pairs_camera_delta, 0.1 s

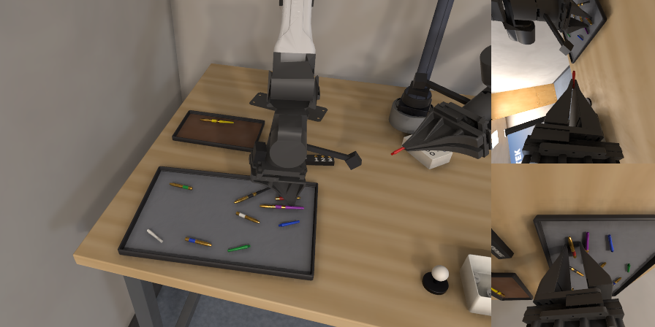R 91 63 827, -16 77 62, 5 63 -77, 22. L 293 -34 750, -78 63 -5, 43 59 68, 3. Camera 1398, 0 -77 -64

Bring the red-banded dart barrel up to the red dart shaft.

R: position x=+0 y=-2 z=+2 rotation rx=+0.6 ry=+0.0 rz=-0.1 grip=-21 | L: position x=+0 y=+0 z=+0 rotation rx=+0.0 ry=+0.0 rz=+0.1 grip=-3
